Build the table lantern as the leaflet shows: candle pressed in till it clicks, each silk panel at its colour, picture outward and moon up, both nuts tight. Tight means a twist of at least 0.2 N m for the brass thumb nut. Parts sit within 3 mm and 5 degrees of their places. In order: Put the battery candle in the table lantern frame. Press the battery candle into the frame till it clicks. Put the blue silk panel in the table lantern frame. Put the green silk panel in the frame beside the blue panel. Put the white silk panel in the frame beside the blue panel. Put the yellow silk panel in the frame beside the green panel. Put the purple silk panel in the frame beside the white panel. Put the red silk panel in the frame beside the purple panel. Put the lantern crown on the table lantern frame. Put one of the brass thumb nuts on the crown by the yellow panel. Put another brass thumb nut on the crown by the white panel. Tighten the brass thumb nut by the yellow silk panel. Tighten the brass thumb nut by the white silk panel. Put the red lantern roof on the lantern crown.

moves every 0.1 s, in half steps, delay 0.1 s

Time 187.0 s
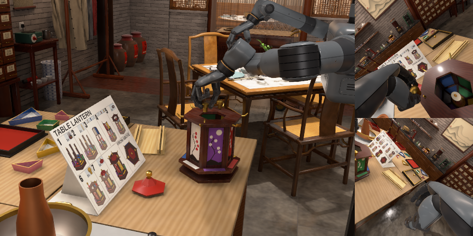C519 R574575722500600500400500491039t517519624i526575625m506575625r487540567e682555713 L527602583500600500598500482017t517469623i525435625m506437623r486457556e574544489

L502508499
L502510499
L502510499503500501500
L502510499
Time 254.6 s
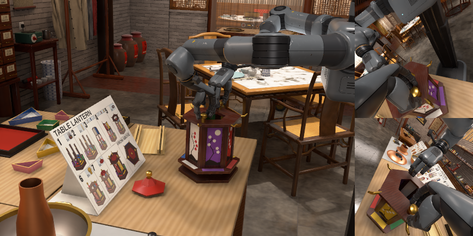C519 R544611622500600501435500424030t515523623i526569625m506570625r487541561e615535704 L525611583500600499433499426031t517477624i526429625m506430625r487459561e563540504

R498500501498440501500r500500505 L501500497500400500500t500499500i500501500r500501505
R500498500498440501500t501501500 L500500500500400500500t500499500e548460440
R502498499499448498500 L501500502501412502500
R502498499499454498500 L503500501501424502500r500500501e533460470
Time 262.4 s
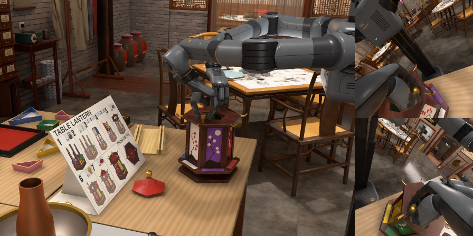C519 R544611622500600500519500402016t520531623i525563625m506564625r486542557e605543696 L525611582500600500400500495017t517469623i525436625m506437624r486457556e556546520

Rt503529488
L504496498499510503500
L504496498501528502500
L502496499500540500500
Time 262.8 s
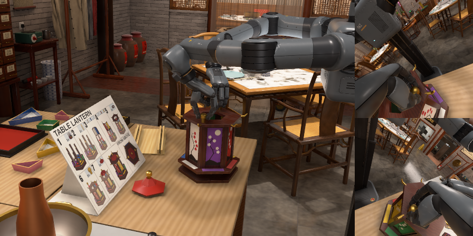C519 R544611622500600500519500402016t519531623i525563625m506564625r486542557e605543696 L525611582499600501400499505017t517470623i525436625m506437624r486457556e556546522

L502496499498544501500
L502496499498544501500e494484522
R500496500500502500500e500500500 L503496497500544500500e495468524
Re500496500 L503496497500532500500e495470519
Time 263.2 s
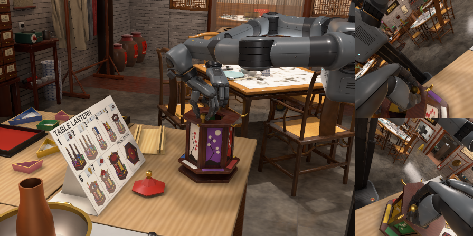C519 R544611622500600500518500402016t519531623i525563625m506564625r486542557e605543696 L525611583500600501407500537017t517470623i525436625m506437624r486457556e555544527

Rt502529488 L503496497499514503500
L503496497
hold
L502498499500500500500
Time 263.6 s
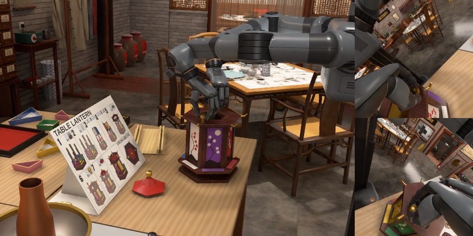C519 R544611622500600500518499402016t519531623i525562625m506564625r486542557e605542696 L525611583500600501410500543017t518469623i525436625m506437624r486457556e555542528

Lt503467486m500515493
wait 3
L502498499500500500500
Rt501529488
hold
hold
L502498499498494501500t501478492i499512496m500510496
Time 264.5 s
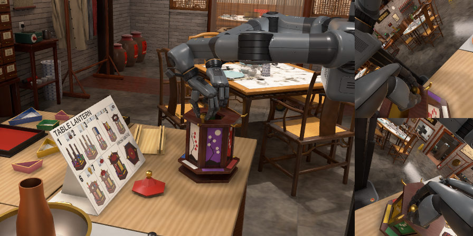C519 R544611622500600500518500402016t518531623i525562625m506564625r486542557e605542696 L525611583500600501410500543017t518470623i525436625m506437624r486457556e555542529

L503496497498484501500t500495499i500503499m500502499
L503496497499454503500t500501500i500499500m500499500
L503498497499422503500t501501500i500498500m500499500
L503498497500404500500t501501500i500498500m500498500e511490445
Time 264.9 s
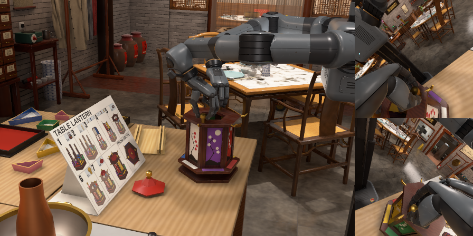C519 R544611622500600499518499402016t518531623i525562625m506564625r486542557e605542696 L525611583499600500401499512022t517473624i525435625m506435625r486457556e555543524

L500500496500402500500t501501500i500498500m500497500
L501500497500400500500t500504500i500496500m500495500r500501502
Rt501528489 L503500497499400498500r500501505
L501500497500400500500t500502500m500498500r500501505e537478421
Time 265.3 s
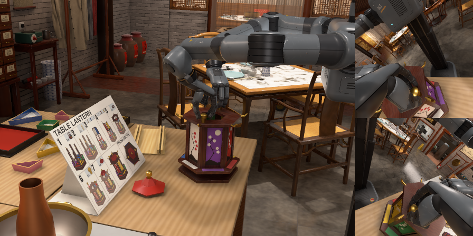C519 R544611622500600499518499402016t518531623i525562625m506564625r486542557e605543697 L525611582499600499418499443029t517476624i526431625m506431625r487458559e560540509

L502502499500402500500r500501505
L502500499500402500500t500499500r500501505e545464433
L502502499500404500500r500501504
L502500499501412502500r500501503
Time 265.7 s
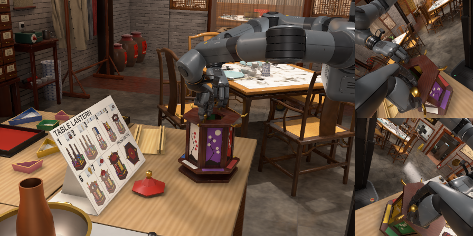C519 R544611622500600500518500402016t518531623i525562625m506564625r486542557e605542696 L525611582500600498475498403030t517476624i526430625m506430625r487459565e569533495

L502502499501422502500e534462468
Rt500528489i499486495 L500502500501428502500
L500500500503432501500
L503500501502436499500
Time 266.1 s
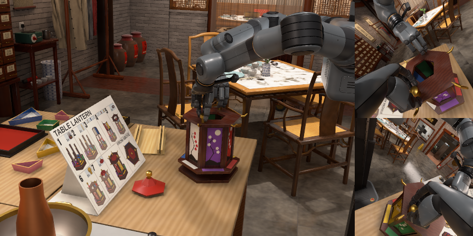C519 R544611622500600500518500402016t517531623i525562625m506564625r486542557e605542696 L525611582500600498529498404029t517476624i526430625m506430625r487460567e575527490

L503500503503446501500e515522478
L503500503501468502500
L502500499501488502500
hold
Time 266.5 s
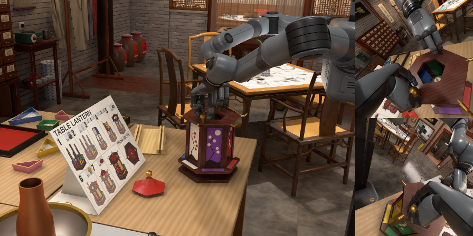C519 R544611622500600500517500402016t517531623i525562625m506564625r486542557e605542697 L526611583500600499553499415029t517476624i526430625m506430625r487460567e577530487

hold
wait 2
L499502498
hold
hold
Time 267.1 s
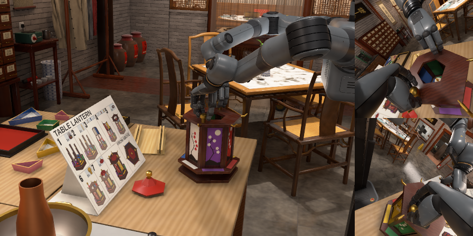C519 R544611622500600500517500402016t517531623i525562625m506564625r486542557e605542696 L526611582500600499553499415029t517476624i526430625m506430625r487460567e577530487

Lt500499500i500501500m500501500
L500500500500504500500t500495500i500505500m500505500
L500500500500508500500m500505500
L500500500500510500500t499495500i499505500m500506500
L500500500500510500500t499495500i500501500m500500499
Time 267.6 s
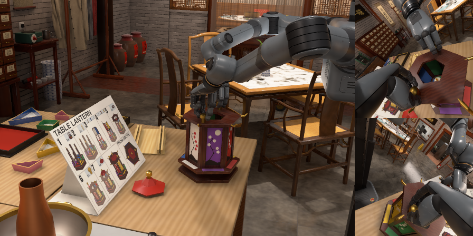C519 R544611622500600500517500402016t517531623i525562625m506564625r486542557e605542696 L526611583500600499549499413021t517472624i525434625m506434625r487460567e577529488

L502500499500510500500t500494498i500504499m500504498
Rt499527489 L502500499500512500500t502480493i499511496m500511495r500500498
L500500500500512500500t504468486i499518494m500518493r500500497
L500498500500510500500t503475490i499514495m500515494r500500497
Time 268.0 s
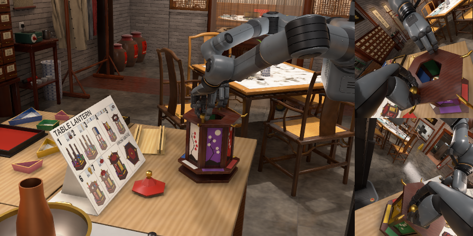C519 R544611622500600500517500402016t517531623i525562625m506564625r486542557e605542697 L526611582500600499541499409017t517469623i525436624m506435624r487460565e576529488

L500498500500506500500r500500497
Lt503472488i499515495m500516493r500500497
Lt503468486i499517494m500517493r500500497
Lt504465483i498519493m500519491r500500497
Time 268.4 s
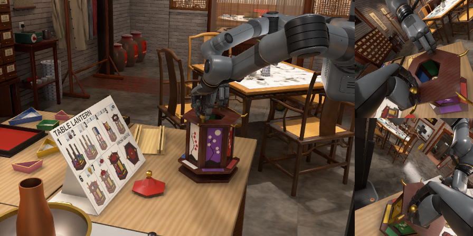C519 R544611622500600500517500402016t517531623i525562625m506564625r486542557e605542697 L526611582500600499539499408016t518469623i525436624m506435624r487460561e576528488

Lr500500497
Lr500499498
Lt503465483r500499498
hold
L500496500
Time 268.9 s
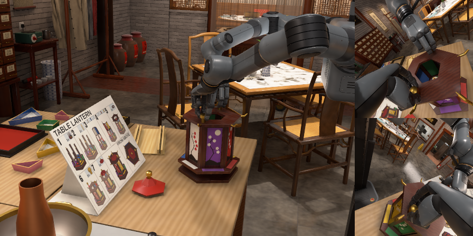C519 R544611622500600500517500402016t517531623i525562625m506564625r486542557e605542697 L526611582500600499539499408016t518468623i525436624m506435624r487459557e576529488

Lr500499499
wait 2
L500498500500516500500
L499498498500530500500
R497498499 L499498498500536500500
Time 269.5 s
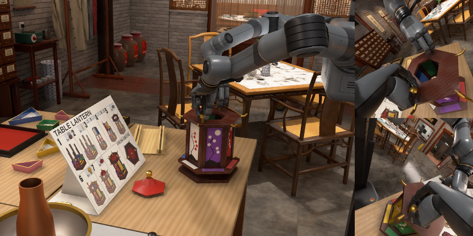C519 R544611622500600500517500402016t517531623i525562625m506564625r486542557e605542697 L526611582500600499529499404016t518468623i525436624m506435624r487458556e575528489

L500498500500536500500
L500498500500536500500
L500496500500534500500
L500496500500522500500
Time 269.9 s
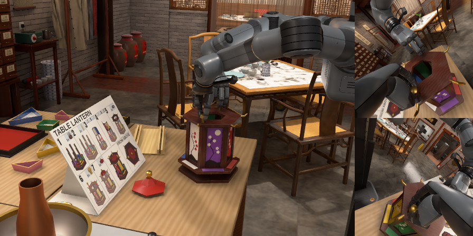C519 R544611622500600500517500402016t517531623i525562625m506564625r486542557e605542696 L526611582500600500504500400016t518468623i525436624m506435624r487458556e573530491

Lt503466484r500499500
hold
hold
L500498500500514500500
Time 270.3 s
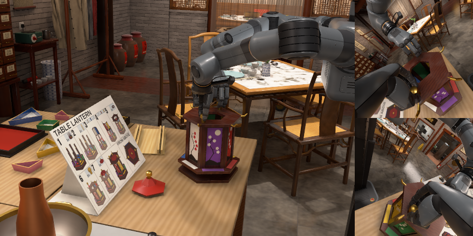C519 R544611622500600500517500402016t517531623i525562625m506564625r486542557e605542696 L526611582500600500500500400016t518468623i525436624m506435624r486457556e573531492

L500496500500528500500
L500496500500534500500e484508518
L500496500500534500500
L501496502500534500500
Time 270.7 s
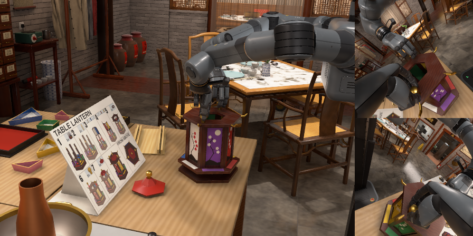C519 R544611622500600500517500402016t517531623i525562625m506564625r486542557e605542696 L525611582500600499478499402016t519468623i525436624m506436624r486457556e570533494

L502496499500534500500
L502496499500534500500t501466484i499518493m500517492
L502496499499532498500
L502496499500520500500
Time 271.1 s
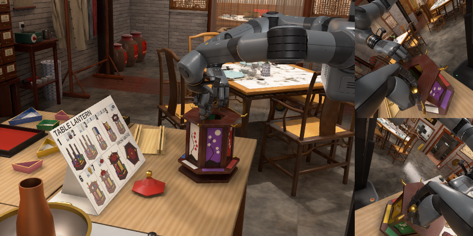C519 R544611622500600500517500402016t517531623i525562625m506564625r486542557e605542697 L525611582500600499456499410016t519468623i525436624m506436624r486457556e567536498

L503496501500508500500t500467484
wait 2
R497496499t499514496i500493498m500491497 Lt499482494i499509497m500509497
Rt500501500i500499500m500499500 L502494499t500500501i500501500m500501500
R498494501t500499500i500501500m500501500 Lt500501500i500499500m500499500
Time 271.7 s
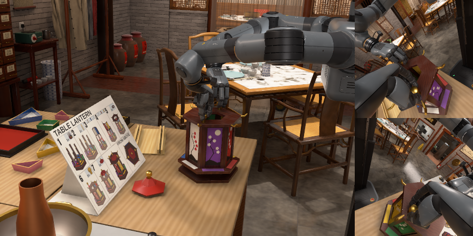C519 R544611622500600500517500402017t517530624i525563625m506564625r486542557e605542696 L525611582500600499453499412017t520469623i525436624m506436625r486457556e566536499

R498492501t500499500i500502500m500502500 L502492499t500501499i500498500m500499499
R500488500t499499499i500502499m500502499 L502484499t500501499i500498500m500498499
R500480500t500498499i500502499m500502499 L499474498500496500500i500497500m500498500
R502462499t500492500i501508500m500507500r500499504 L497464497500488500500t499508500i501492500m500492500r500501504e509478492
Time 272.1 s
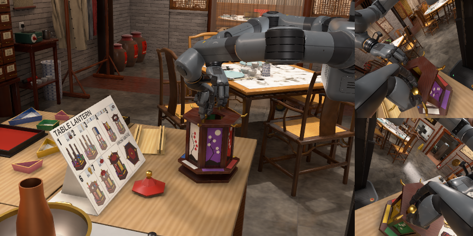C519 R544609622500600500518500402022t517527623i525566625m506567625r486542557e605541697 L526609582500600500453499412022t520472623i525434625m506433624r486457556e567535498

R503448503500502500500t500490500i501510500m500508500r500499505 L491464495500478500500t498510500i501491500m500492500r500501505e514472487
R508440518500508500500t500493500i501507500r500499505 L473476488500464500500i501494500r500501505
R513438540500518500500r500499505 L449492478499454498500r500501505
R522438571500534500500r500499505e575456548 L431506471499450498500t499501500r500501505
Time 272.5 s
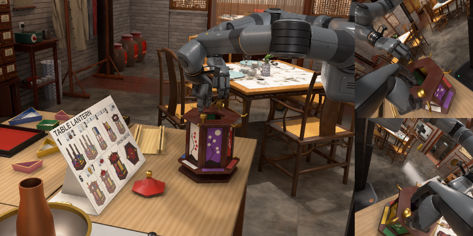C519 R545598625499600500513500401040t517519623i526575625m506575625r487541562e610536701 L521602580500600500472500404040t518481623i526425625m506425624r487458562e570531495

R530438600500548500500e605452557 L419516470500450500500r500501504
R536438619499556498500e625454553 L416540467499450503500
R540438622499558498500e630460539 L418566466499450503500
R539444620499558498500e629466525 L417586464500450500500
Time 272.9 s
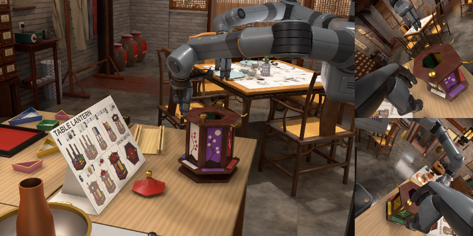C519 R551584647499600499477499403040t517518623i526575625m506575625r487540566e636526712 L504609573501600499509499400040t517482623i526425625m506425624r487460566e568534496

R536452619502558499500 L414596463500450500500
R535468620502558499500 L414600463499450503500
R535482620501558497500 L420602467499454503500
R537494621499558498500 L439598476499466503500e479552542
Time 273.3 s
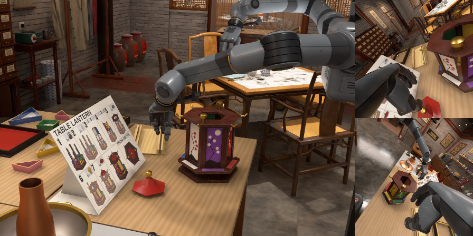C519 R559575673499600500438499422040t517518623i526575625m506575625r487540566e661521713 L486629565502600500545499411040t517482623i526425625m506425624r487460567e563544504

R538500623500558500500 L463592485499476503500e481550541
R540500622502558499500 L482570493e490542528
R538500619502558499500 L496546495e497530514
R538500617502556499500 L499522498
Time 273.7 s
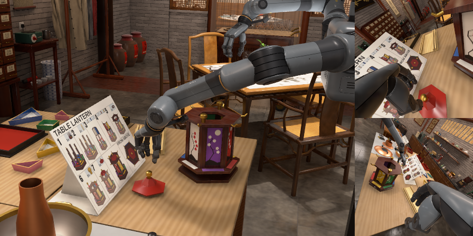C519 R567575699499600500410499456040t517518623i526575625m506575625r487540566e678520708 L479645562501600500557499418040t517482623i526425625m506425624r487460567e560553510

R534500609502552499500
R526500585502540499500
R515500555500526500500
R507500525500514500500
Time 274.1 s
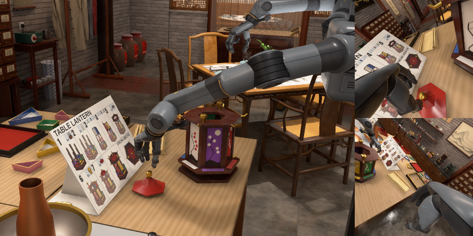C519 R574575720500600500401500488040t517518623i526575625m506575625r487540566e684518705 L479647562501600499557499418040t517482623i526425625m506425624r487460567e560554510

R501500508502504499500
hold
hold
hold
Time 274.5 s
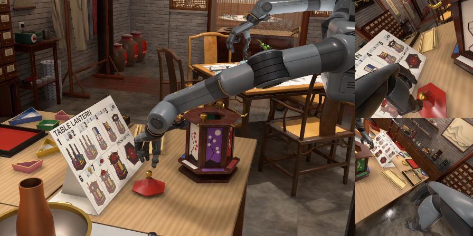C519 R574575722500600500400500492040t517518623i526575625m506575625r487540566e684518705 L479647562501600499557499418040t517482623i526425625m506425624r487460567e560554510

hold
hold
R501500497
hold
hold
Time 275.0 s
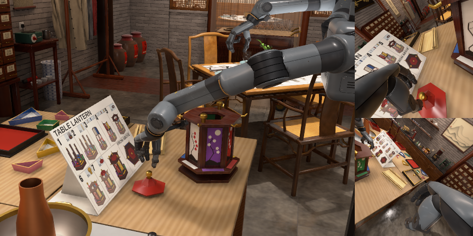C519 R574575722500600500400500492040t517518623i526575625m506575625r487540566e685518705 L479647562501600499557499418040t517482623i526425625m506425624r487460567e560554510

R500500500
hold
Re502512499 L500508500
L498524501t500490499i500505499m500504499r500500499
L497538499501500502500t500498500i500502500m500502500r500500501
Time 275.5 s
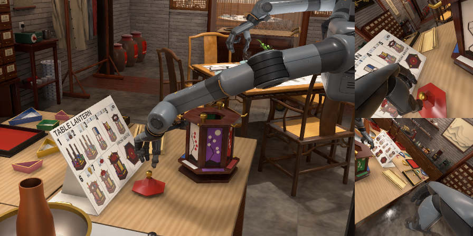C519 R574575722500600500400500492040t517518623i526575625m506575625r487540566e685520705 L479649562501600499557499418040t517481623i526425625m506425624r487460567e560556511

L497542499t500493500i500503500m500503500r500500499
L499540498t501482496i499509499m500509498r500500497
L500528500t500497500i500502500m500502500r500500499
L502516499t500508501i500497500m500498501r500500501
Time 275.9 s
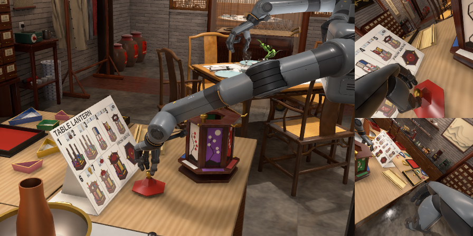C519 R574575722500600500400500492040t517518623i526575625m506575625r487540566e685520705 L478657562500600500557500418019t517468622i525433624m506433623r487460565e560563513

L500506500t499514503r500500502
Lt499507501
Lt500502500m500499500
hold
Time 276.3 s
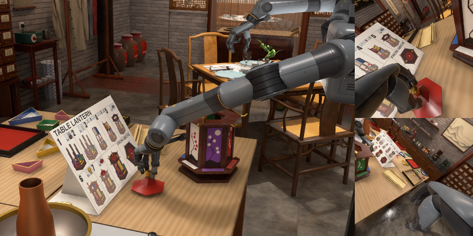C519 R574575722500600500400500492040t517518623i526575625m506575625r487540566e685520705 L478658562500600500557500418035t517479624i526428624m506428624r487460566e561563514

L500500500t500493500i500503501m500505500
L497500503t500494500m500505500
L498500505502500499500t500495500i500504500m500505500
Lt500496500i499506500m500505500
Lt500496500i499506500m500505500
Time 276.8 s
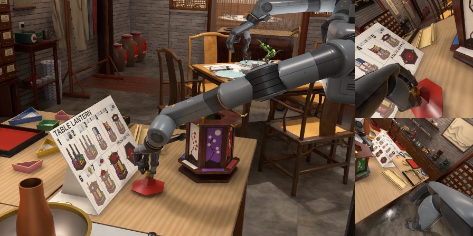C519 R574575722500600500400500492040t517518623i526575625m506575625r487540566e685520705 L478658563500600500557500418023t517473624i525433625m506435625r487460566e560564514

Lt500496500i499506500m500505500
Lt500496500i499506500m500505500
Lt500499500i500502500m500501500
Lt501485495i499508497m500506497r500500499
Lt503471488i499515494m500512493r500500497
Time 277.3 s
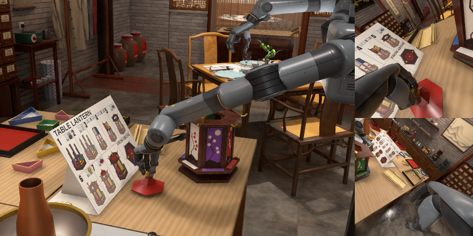C519 R574575722500600500400500492040t517518623i526575625m506575625r487540566e685520705 L478658563500600500557500418015t517470624i525438625m506439625r487460566e560564514

Lt505462481i498520491m500517490
Lt505464482m500517491r500500497
Lt506464482i498521491m500518491r500500497
Lr500500497
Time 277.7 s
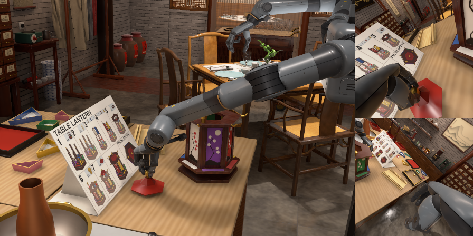C519 R574575722500600500400500492040t517518623i526575625m506575625r487540566e685520705 L478658563500600500557500418012t516467623i525438625m506440624r487460562e561564514

L500488500r500500497
L500470500
L500436500r500499497e499446477
L500396500e501420467
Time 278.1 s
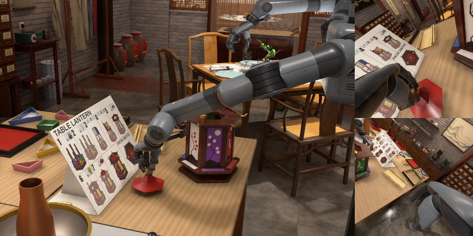C519 R574575722500600500400500492040t517518623i526575625m506575625r487540566e685520705 L478652563500600500557500418012t516467623i525438625m506439624r487459559e560559512

L500370500e505410465
L502364499r500499499
L502362499
L500360500
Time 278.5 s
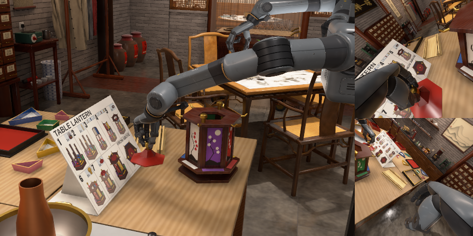C519 R574575722500600500400500492040t517518623i526575625m506575625r487540566e685520705 L478624563499600500557501418012t516467623i525438625m506439624r487458557e563541504

R500500500 L507360506499502498500e520434480
L520362515499504498500e523432483
L544376531500508500500
L570402546500514500500
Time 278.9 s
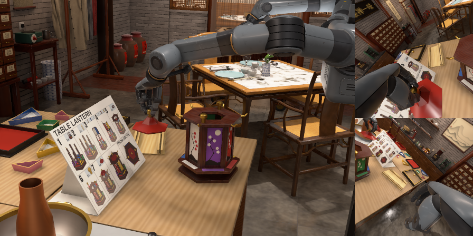C519 R574575722500600500400500492040t517518623i526575625m506575625r487540566e685520705 L482596566499600500555501416012t516467623i525438625m506439624r486458557e568527499

L588438558499518498500
L594472562499518498500
L594492562499518498500e515482489
L593498564502520499500e511482495
